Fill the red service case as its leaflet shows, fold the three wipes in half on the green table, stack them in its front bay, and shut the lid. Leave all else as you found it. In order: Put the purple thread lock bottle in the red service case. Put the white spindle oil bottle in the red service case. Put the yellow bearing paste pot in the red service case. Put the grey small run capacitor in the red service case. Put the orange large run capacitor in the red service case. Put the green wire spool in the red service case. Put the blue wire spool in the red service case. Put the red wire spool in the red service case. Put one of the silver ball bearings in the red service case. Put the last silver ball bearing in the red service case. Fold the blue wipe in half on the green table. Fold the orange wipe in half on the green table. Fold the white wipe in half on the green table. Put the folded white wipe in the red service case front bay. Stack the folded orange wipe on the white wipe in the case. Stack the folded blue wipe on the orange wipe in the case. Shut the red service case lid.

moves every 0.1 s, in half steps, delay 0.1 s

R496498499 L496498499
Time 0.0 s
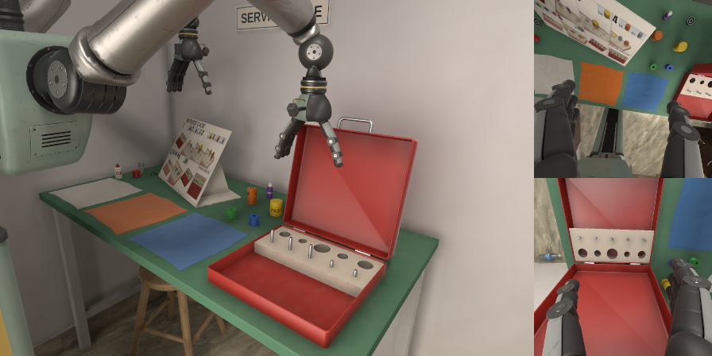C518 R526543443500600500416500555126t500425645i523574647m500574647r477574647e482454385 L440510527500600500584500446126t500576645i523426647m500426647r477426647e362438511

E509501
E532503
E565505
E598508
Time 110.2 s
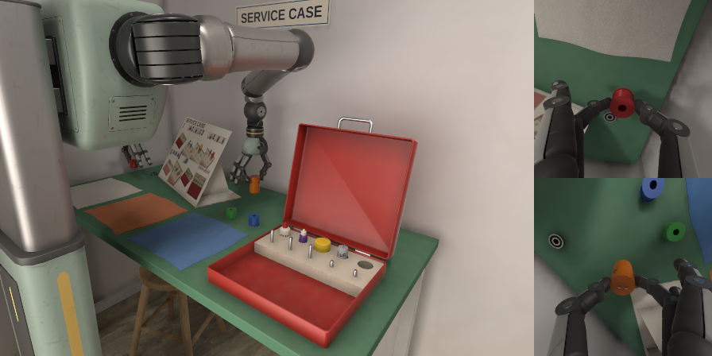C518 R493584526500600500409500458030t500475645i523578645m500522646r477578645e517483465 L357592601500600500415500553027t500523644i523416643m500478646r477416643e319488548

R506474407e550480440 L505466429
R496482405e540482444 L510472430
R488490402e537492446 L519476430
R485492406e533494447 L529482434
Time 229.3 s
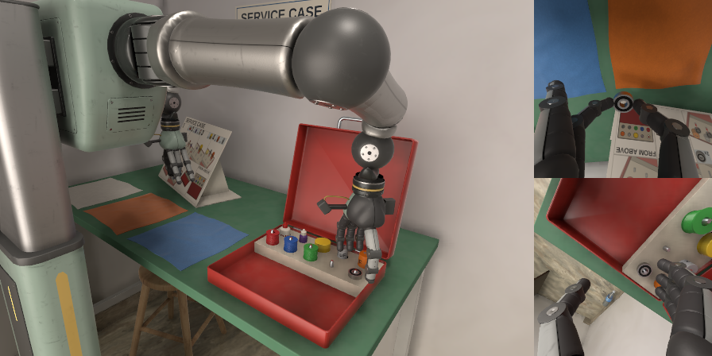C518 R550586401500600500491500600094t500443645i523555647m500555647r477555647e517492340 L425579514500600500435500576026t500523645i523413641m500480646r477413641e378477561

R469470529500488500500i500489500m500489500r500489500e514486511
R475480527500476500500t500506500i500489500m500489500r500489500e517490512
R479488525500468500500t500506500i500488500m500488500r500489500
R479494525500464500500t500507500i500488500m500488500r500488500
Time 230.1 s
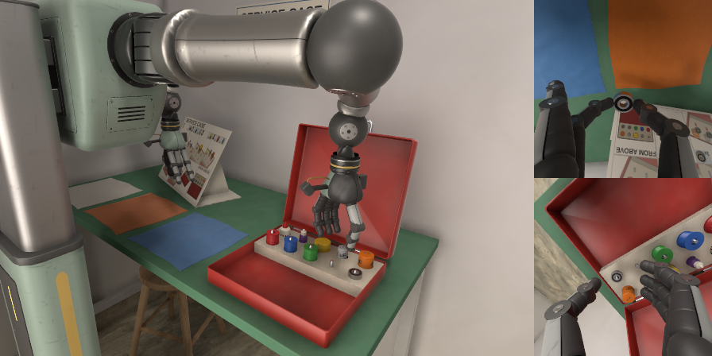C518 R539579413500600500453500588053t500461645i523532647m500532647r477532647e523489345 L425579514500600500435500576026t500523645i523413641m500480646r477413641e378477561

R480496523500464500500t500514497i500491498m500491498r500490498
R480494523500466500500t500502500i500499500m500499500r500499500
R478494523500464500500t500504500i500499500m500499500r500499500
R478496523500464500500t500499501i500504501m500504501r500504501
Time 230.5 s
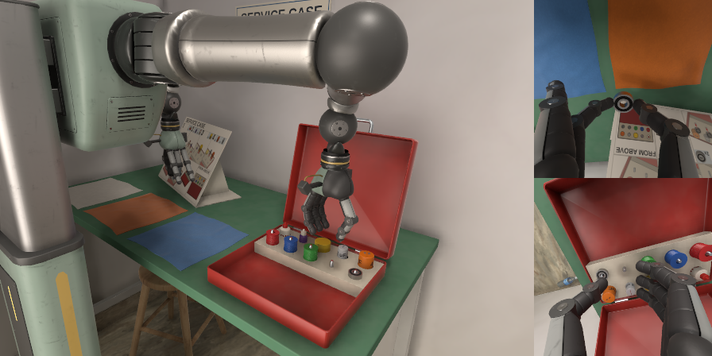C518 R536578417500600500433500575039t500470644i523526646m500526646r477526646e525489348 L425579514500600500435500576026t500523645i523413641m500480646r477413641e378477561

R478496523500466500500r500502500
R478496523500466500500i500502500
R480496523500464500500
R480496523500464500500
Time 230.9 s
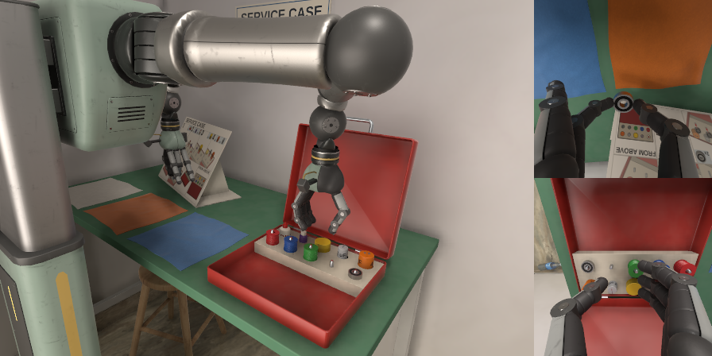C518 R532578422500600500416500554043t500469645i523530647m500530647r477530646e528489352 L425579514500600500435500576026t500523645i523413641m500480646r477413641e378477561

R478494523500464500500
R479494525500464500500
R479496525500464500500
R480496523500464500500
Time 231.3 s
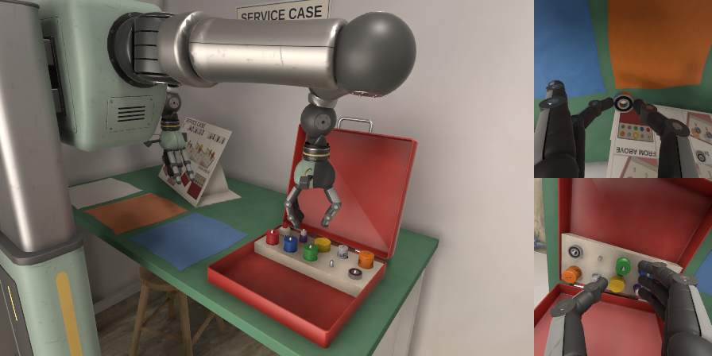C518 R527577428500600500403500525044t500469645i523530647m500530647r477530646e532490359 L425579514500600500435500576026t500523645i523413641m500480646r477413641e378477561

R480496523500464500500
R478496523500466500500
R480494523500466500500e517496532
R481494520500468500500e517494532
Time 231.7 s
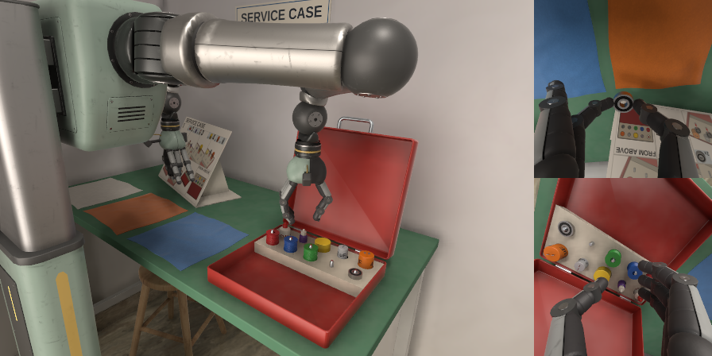C518 R523577433500600500400500502044t500469645i523530646m500530647r477530646e535490364 L425579514500600500435500576026t500523645i523413641m500480646r477413641e378477561

R483496516500476500500
R487498510500482500500
R494498505
hold
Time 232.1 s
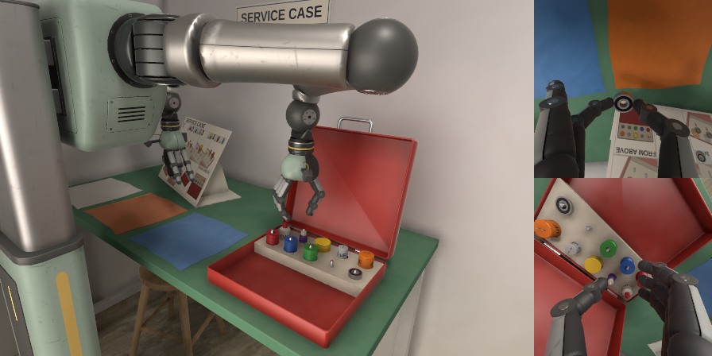C518 R520576436500600500402500482044t500469645i523530646m500530647r477530646e537490368 L425579514500600500435500576026t500523645i523413641m500480646r477413641e378477561

R497498499500500500500
hold
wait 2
B500497499
B500490498
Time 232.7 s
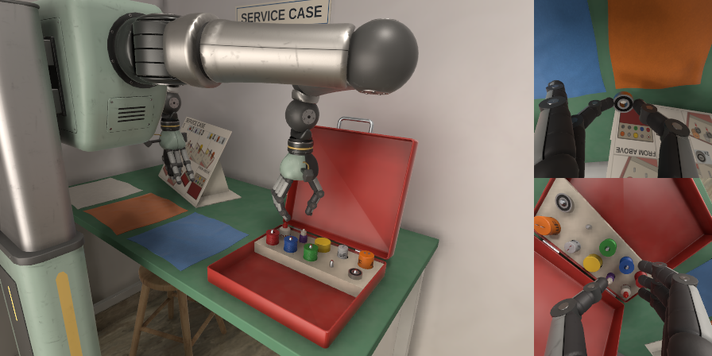C518 R520576437500600500402500481044t500469645i523530646m500530647r477530646e537490369 L425579514500600500435500576026t500523645i523413641m500480646r477413641e378477561

B500479496
B500467493
B500457491
B500449490
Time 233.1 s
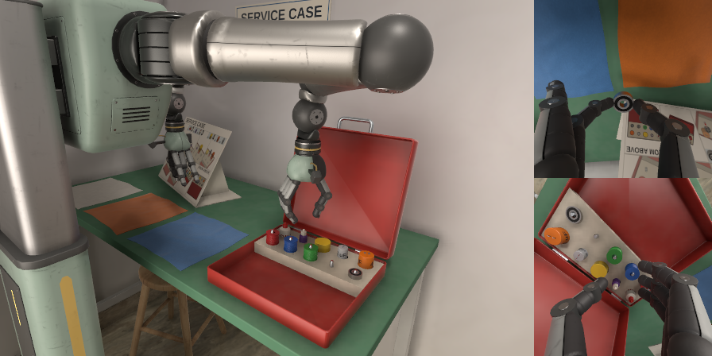C518 R526576431501600499402501482044t500469645i523530646m500530647r477530646e543490362 L432579509500600500436500577026t500523645i523413641m500480646r477413641e387477556

B499443488
B499441488
B499439487
B499440487
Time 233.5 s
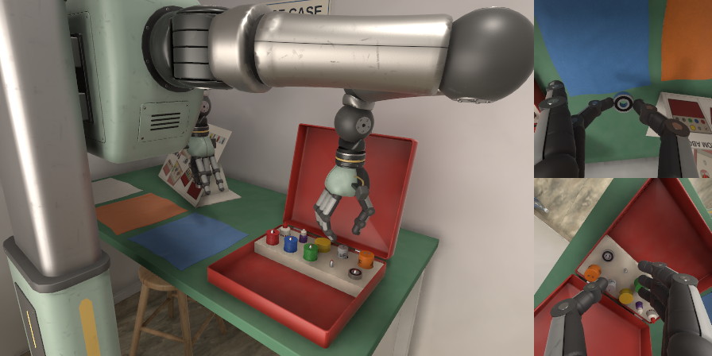C518 R546576410500600500401500486044t500469645i523530646m500530647r477530646e559490341 L455579492500600500439500579026t500523645i523413641m500480646r477413641e410477541

B499441487
B500446489
B500453490
B500462492
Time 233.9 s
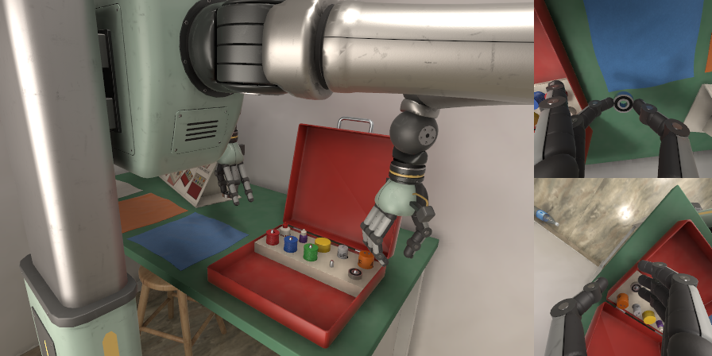C518 R565576387500600500401500489044t500469645i523530646m500530647r477530646e576490318 L477579472500600501442499581026t500523645i523413641m500480646r477413641e434477524

B500472494
B500483497
R495496503 B499493499
hold
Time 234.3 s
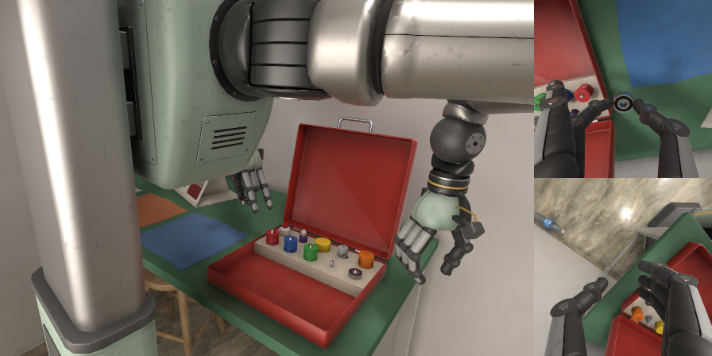C518 R575576376500600500400500491044t500469645i523530646m500530647r477530646e584490307 L488579463500600501444499583026t500523645i523413641m500480646r477413641e446477515

hold
hold
hold
hold
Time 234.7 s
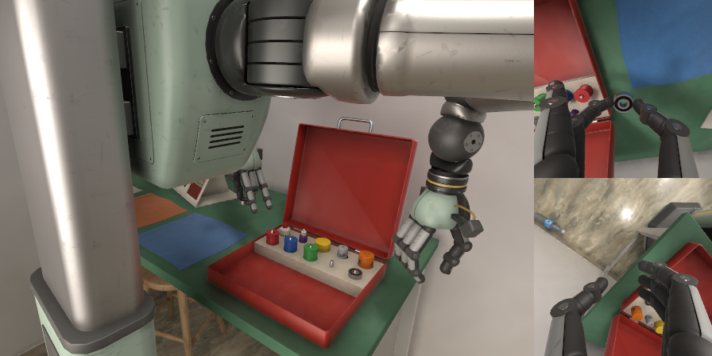C518 R574576376500600500400500491044t500469645i523530646m500530647r477530646e584490307 L487579463500600500443500582026t500523645i523413641m500480646r477413641e446477515

hold
hold
hold
hold
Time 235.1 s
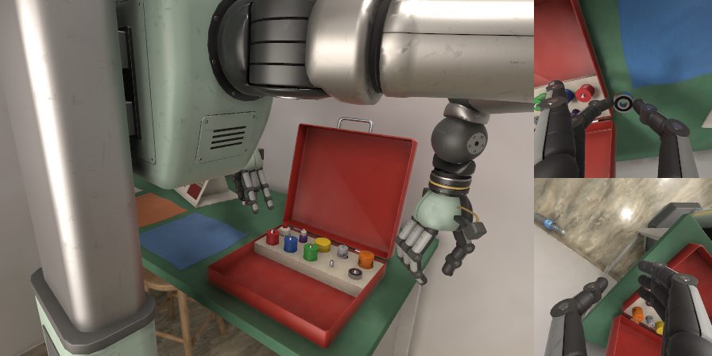C518 R575576376500600500400500491044t500469645i523530646m500530647r477530646e584490306 L488579463500600500444500583026t500523645i523413641m500480646r477413641e447477514

hold
hold
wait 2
L508500490500504500500
L521500476500508500500
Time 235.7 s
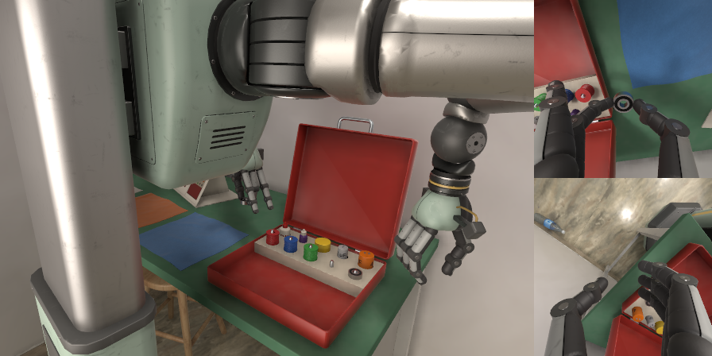C518 R575576376500600500400500491044t500469645i523530646m500530647r477530646e584490307 L488579463500600500444500583026t500523645i523413641m500480646r477413641e448477514

L539502460500514500500
L555502447500520500500
L560502441499522498500
L560504441499522498500e580502458
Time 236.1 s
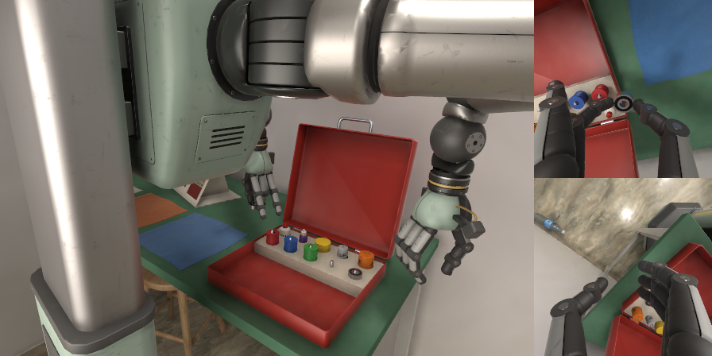C518 R575576376500600500400500491044t500469645i523530646m500530647r477530646e584490307 L497579455499600500453499588026t500523645i523413641m500480646r477413641e460478510

L560504444499520498500e576500452
L559504447500522500500
L559504454500520500500
L560506455499520498500
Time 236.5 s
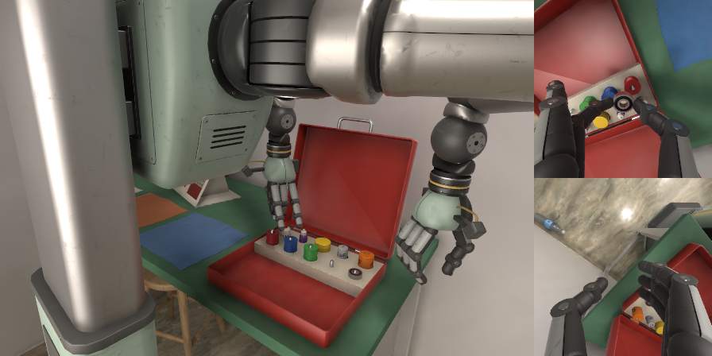C518 R575576376500600500400500491044t500469645i523530646m500530647r477530646e584490307 L512581441499600500470500595026t500523645i523413641m500480646r477413641e480479497

L561506457499520498500
L561504457499520498500
L561504457501520497500
L561506457502520499500e546500445
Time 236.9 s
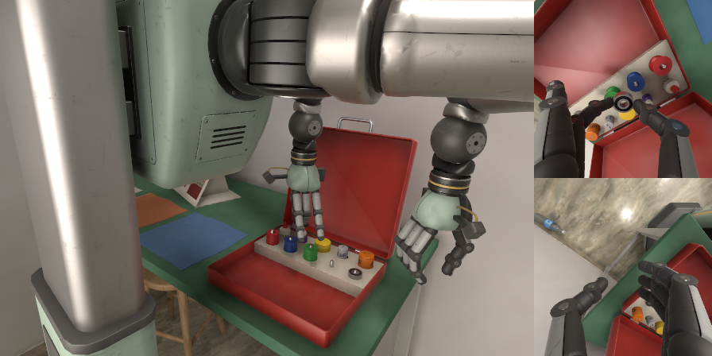C518 R575576376500600500400500491044t500469645i523530646m500530647r477530646e584490307 L526582431500600500484500599026t500523645i523413641m500480646r477413641e491481486

L555508460500520500500e540500446
L551512465499518498500e536504446
L538518473499512498500e527514456
L525526483
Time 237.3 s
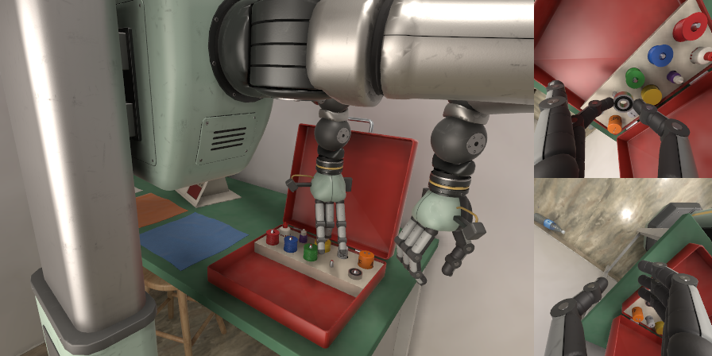C518 R575576376500600500400500491044t500469645i523530646m500530647r477530646e584489307 L539584423500600500498500600026t500523645i523413641m500480646r477413641e499482475

L511532491
L506528494
L499526498
L497524499
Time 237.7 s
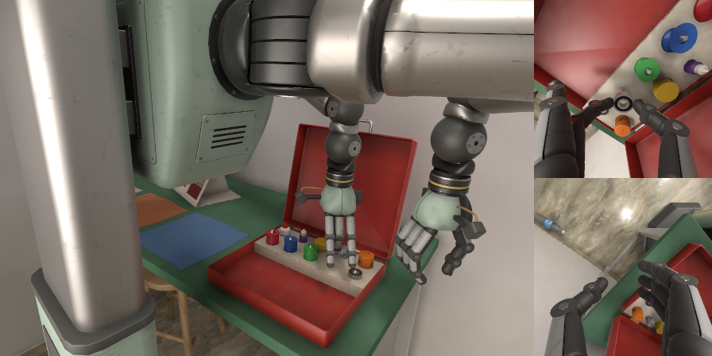C518 R575576376500600500400500491044t500469645i523530646m500530647r477530646e584489307 L542591421500600500499500600026t500523645i523413641m500480646r477413641e501486473

L497518499
L497512499
hold
hold
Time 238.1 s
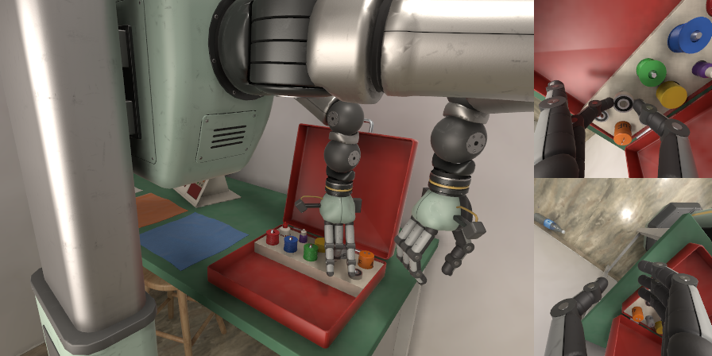C518 R575576376500600500400500491044t500469645i523530646m500530647r477530646e584489307 L542595421500600500499500600026t500523645i523413641m500480646r477413641e501489472

hold
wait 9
L496500498
L495502496
L495504496
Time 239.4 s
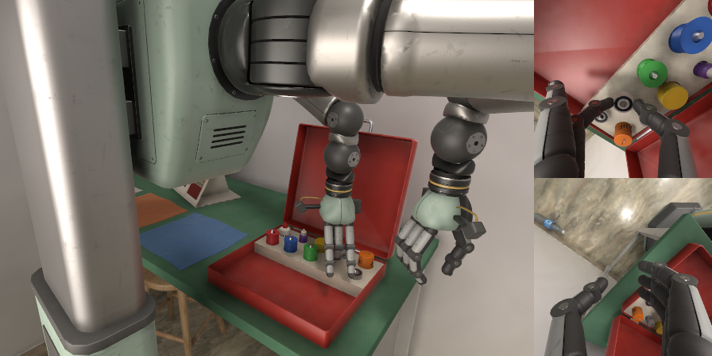C518 R575576376500600500400500491044t500469645i523530646m500530647r477530646e584489307 L542596420500600500499500600026t500523645i523413641m500480646r477413641e501489472

hold
L497502499
L497504499
L497504499
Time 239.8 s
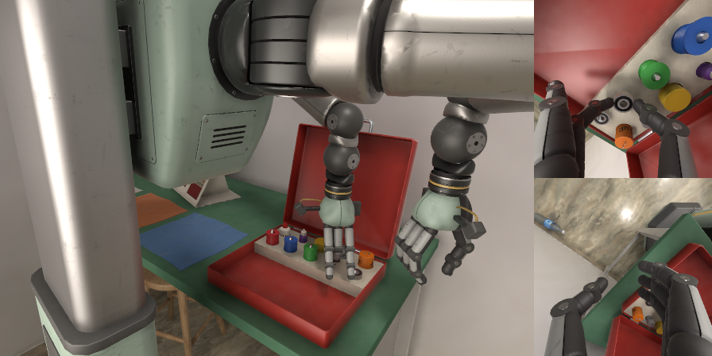C518 R575576376500600500400500491044t500469645i523530646m500530647r477530646e584489307 L541597420500600500499500600026t500523645i523413641m500480646r477413641e501490472

L498502501
L498502501
L497502499
hold
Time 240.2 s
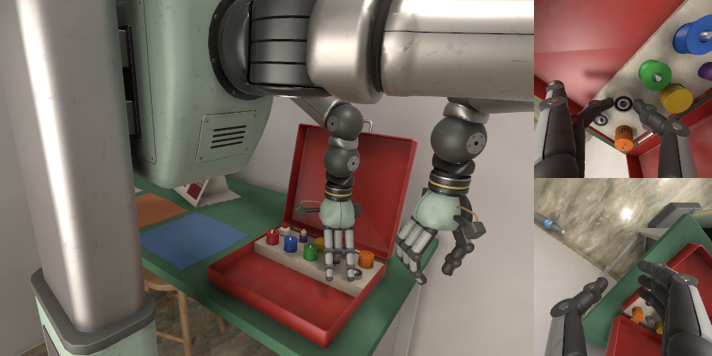C518 R575576376500600500400500491044t500469645i523530646m500530647r477530646e584489307 L542598420500600500499500600026t500523645i523413641m500480646r477413641e501491471

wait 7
L498500501t500488496i500497498m500516494r500497498
Lt500479492i500496497m500529487r500496497
Lt500472487i500497498m500540478r500497498
L497500499m500540477
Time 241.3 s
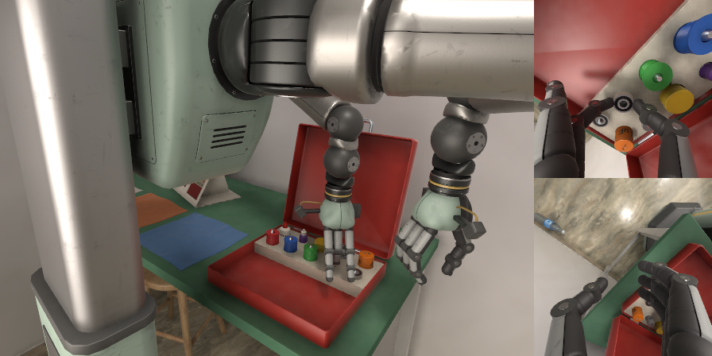C518 R575576376500600500400500491044t500469645i523530646m500530647r477530646e584489307 L542598420500600500499500600024t500522644i523412641m500480646r477412641e501491471

L496504505t500476488i500499499m500536479r500499499
L496506505t500479491m500531484
L496510505t500481492m500528486
L496512505t500483493m500526488
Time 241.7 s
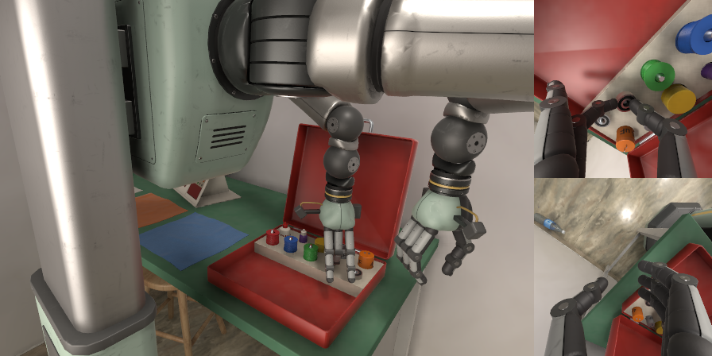C518 R575576376500600500400500491044t500469645i523530646m500530647r477530646e584489307 L542598419500600499499501600014t500518643i523414642m500486644r477414642e501491471

L496514505t500484494m500524490
L496516505m500522491
L497518506t500485494
L497520506
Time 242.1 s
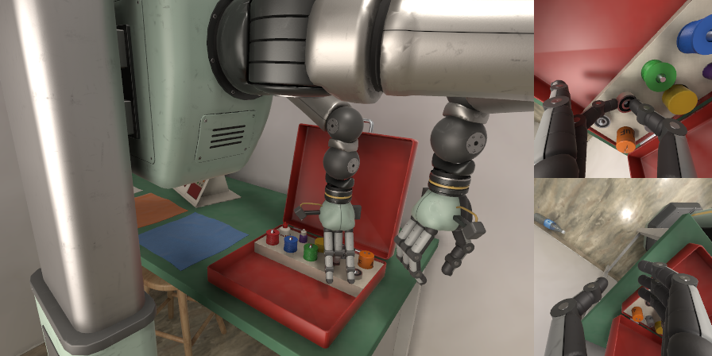C518 R574576376500600500400500491044t500469645i523530646m500530647r477530646e584489307 L542599419501600499499501600014t500519644i523415643m500487643r477415643e501492471

hold
Lt500483493m500522491
hold
hold
hold
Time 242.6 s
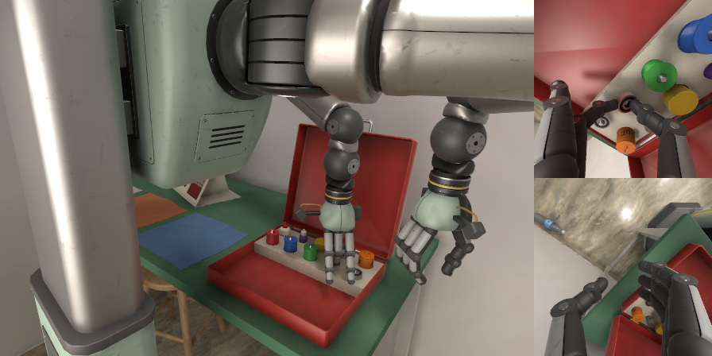C518 R574576376500600500400500491044t500469645i523530646m500530647r477530646e584489307 L542599419501600499499501600014t500519644i523415643m500487642r477415643e501492471

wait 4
L494512506
L494508506t500487495i500497498m500518494r500497498
L495504508t500495499i500499499m500506499r500499499
L495502508t500500499i500499500m500500501r500499500
L496502505t500501500
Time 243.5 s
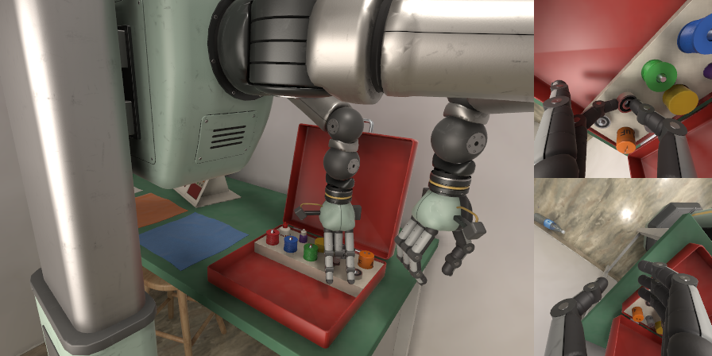C518 R575576376500600500400500491044t500469645i523530646m500530647r477530646e584490307 L542599419500600499500501600015t500519644i523417644m500486643r477417644e501492471

L496502505i500498499m500500499r500498499
Lt500502500m500500499
L498500504t500505500i500498499m500497500r500498499
L497492502t500510501i500493495m500492502r500493495
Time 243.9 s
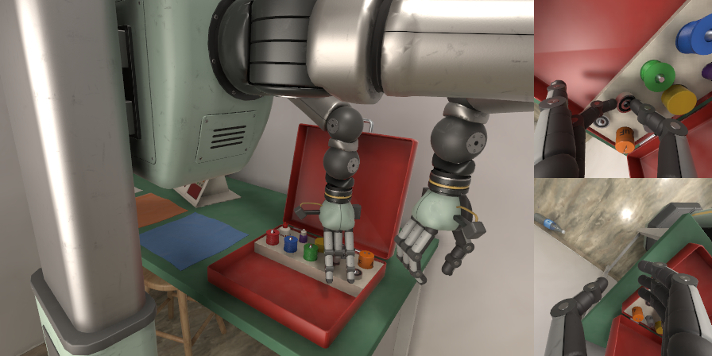C518 R575576376500600500400500491044t500469645i523530646m500530647r477530646e584489307 L542599420500600499499501600018t500520643i523415643m500484643r477415643e501492471

L497482502t500510501i500489493m500487503r500489493
L496470500i500492495r500492495
L495458499i500489491m500494502r500488491
Re500502500 L492454498i500492494r500492494e498466501
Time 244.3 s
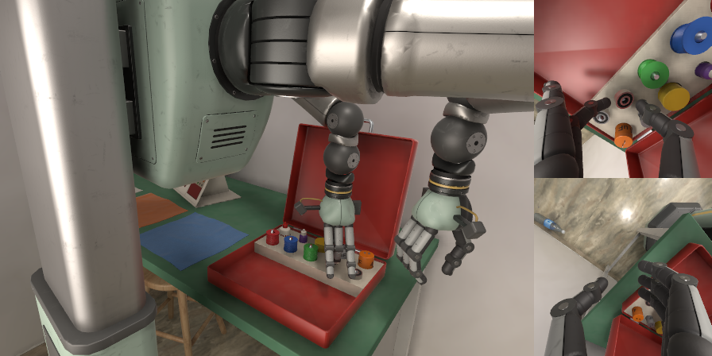C518 R575576376500600500400500491044t500469645i523530646m500530647r477530646e584489307 L541595420500600500499500600038t500529644i523408638m500473646r477408638e501489472

L490456499i500492493r500494495
L493474500r500496496
Li500497497r500497497
hold
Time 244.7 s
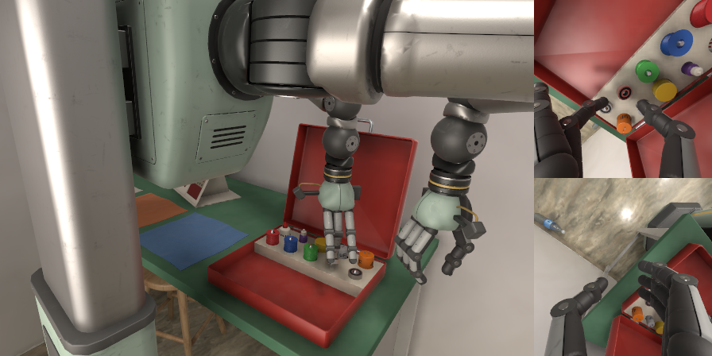C518 R575576376500600500400500491044t500469645i523530646m500530647r477530646e584490307 L540587420500600500499500600041t500530644i523399631m500471647r477400632e500483473

hold
Lr500499499
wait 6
Lt500502501i500501501m500498500r500501501
Lt500512504i500507506m500489503r500507506
Lt500528504i500516512m500473503r500517512
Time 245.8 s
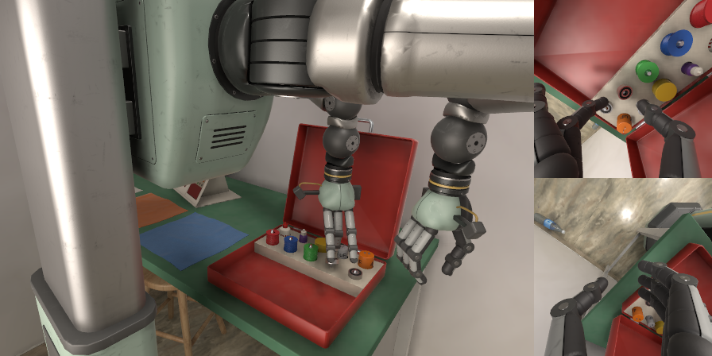C518 R575576376500600500400500491044t500469645i523530646m500530647r477530646e584490307 L540587420500600500499500600042t500531645i523398629m500471647r477398629e500483473

Lt500538501i500524515m500467501r500524515
Lt500535497i500522512m500470498r500522512
Lm500479497
Lt500512496m500488497
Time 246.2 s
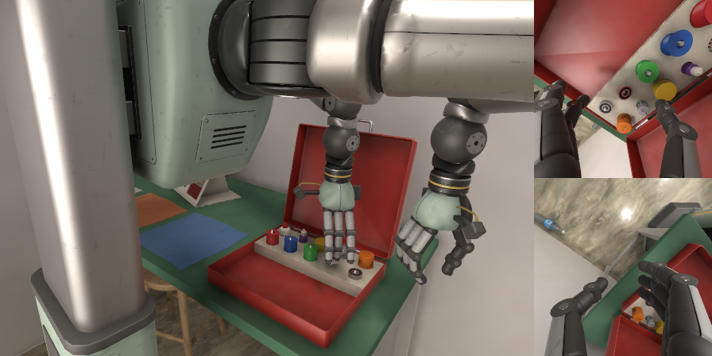C518 R575576376500600500400500491044t500469645i523530646m500530647r477530646e584490307 L540587420500600500499500600116t500568648i523422645m500434649r477422645e500483473

hold
hold
L496498500500494500500t500498499i500504500m500502499r500504500
L493498500500486500500t500494500i500507500m500506500r500507500
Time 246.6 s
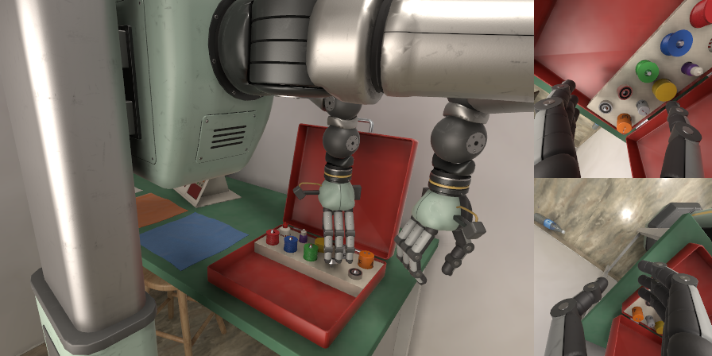C518 R575576376500600500400500491044t500469645i523530646m500530647r477530646e584490307 L540587420500600500499500600126t500575645i523426646m500426647r477426646e500483473

L490498499500478500500t500491500i500509500m500509500r500509500
L487500501500470500500t500490500i500510500m500510500r500510500
L486500499500466500500i500499500m500503500r500499500
L486498499500466500500t500492502i500504501m500504501r500504501
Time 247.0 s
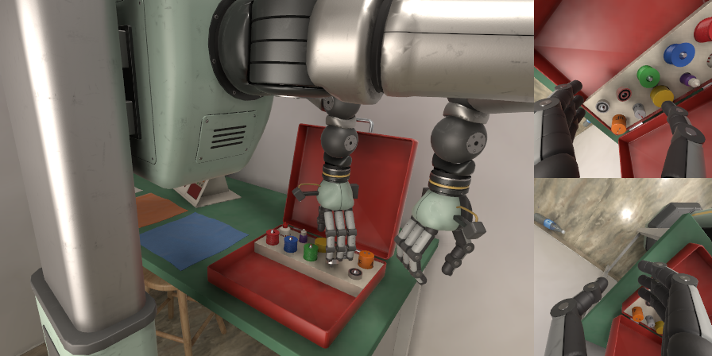C518 R575576376500600500400500491044t500469645i523530646m500530647r477530646e584490307 L538587420500600500480500598109t500565645i523437647m500437647r477438647e499486475

L487498501502464499500t500504500i500501500m500501500r500501500
L487498501502464499500t500502500i500504500m500504500r500504500
L486498499500466500500t500499499i500503499r500503499e499494503
L486498499500466500500t500496499i500503499m500503499r500503499e501484497
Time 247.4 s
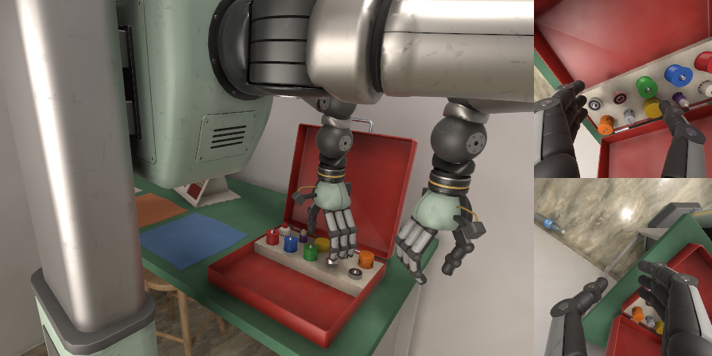C518 R575576376500600500400500491044t500469645i523530646m500530647r477530646e584490307 L536587420500600500457500590107t500564646i523439647m500439647r477439647e499488476

L487498498500464500500e501490497
L486500499500466500500t500489501i500506501m500505501r500506501
L487498501500466500500t500476501i500513501m500512501r500513501
L487498501500466500500t500501500i500499500m500499500r500499500
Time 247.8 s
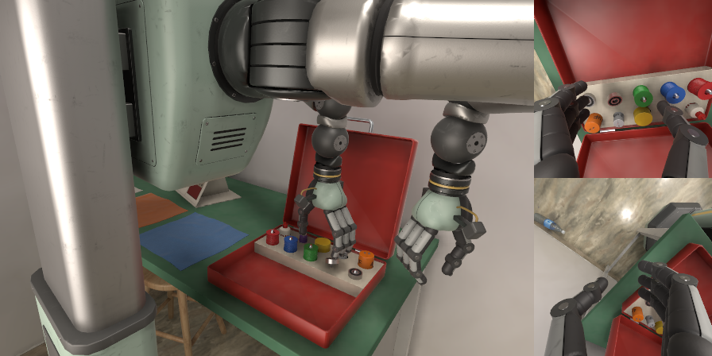C518 R575576376500600500400500491044t500469645i523530646m500530647r477530646e584490307 L534587420500600500435500576098t500559645i523442647m500443647r477442646e498486476

L487498501500464500500t500507499e499496505
L486500499500464500500i500493499r500493499e501486497
L487500498500466500500e501488502
L486498499500466500500i500499500r500499500
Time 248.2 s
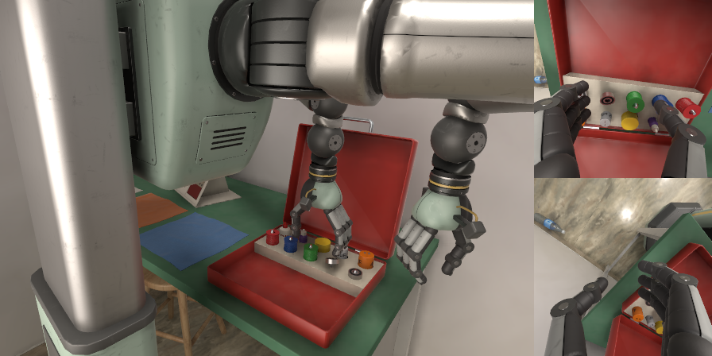C518 R575576376500600500400500491044t500469645i523530646m500530647r477530646e584490307 L532587420500600500417500555096t500558646i523443647m500443647r477443647e498485477

L487498501500466500500
L487500501500464500500
L487498501500464500500
L486500499500466500500e499494503
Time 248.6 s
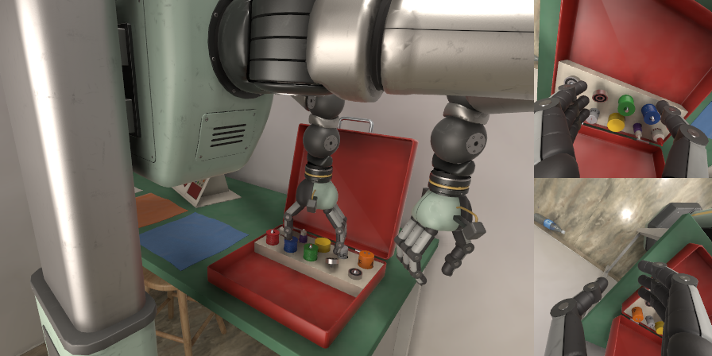C518 R575576376500600500400500491044t500469645i523530646m500530647r477530646e584489307 L529587420500600500405499531099t500559645i523442647m500443647r477442647e497487479

L487502498500470500500e502480496
L490506499500476500500e502490499
L493512500500486500500
L496518500
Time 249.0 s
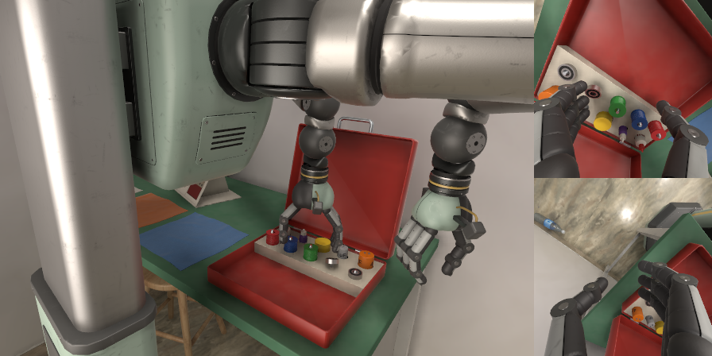C518 R575576376500600500400500491044t500469645i523530646m500530647r477530646e584490307 L527588420499600500400499508099t500559645i523442647m500443647r477442647e497485479

L498522501
L497520499
L495516499
L496510500
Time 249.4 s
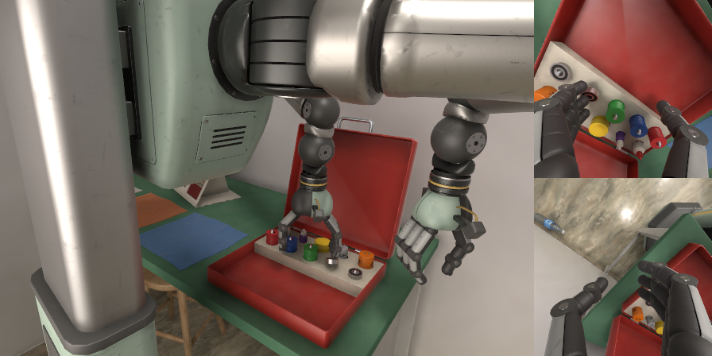C518 R575576376500600500400500491044t500469645i523530646m500530647r477530646e584490307 L527592420499600500400499506099t500559645i523442647m500443647r477442647e497488478

L498504501
hold
hold
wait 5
L498502501
